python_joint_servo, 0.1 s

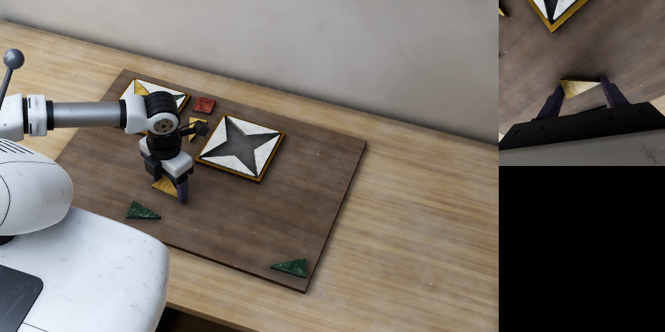R joints -64 106 93 124 77 79 -33, 640 15 31, 0 0 -100, -42 -91 0, 69. Torso joints 596. Base. Camera -225 -464 1279, 60 21 -77, 34 -94 1
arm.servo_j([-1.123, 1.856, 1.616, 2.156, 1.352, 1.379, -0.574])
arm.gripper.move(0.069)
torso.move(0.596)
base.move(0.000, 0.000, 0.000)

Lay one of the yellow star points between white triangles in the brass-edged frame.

arm.servo_j([-1.115, 1.873, 1.583, 2.139, 1.318, 1.401, -0.560])
arm.gripper.move(0.061)
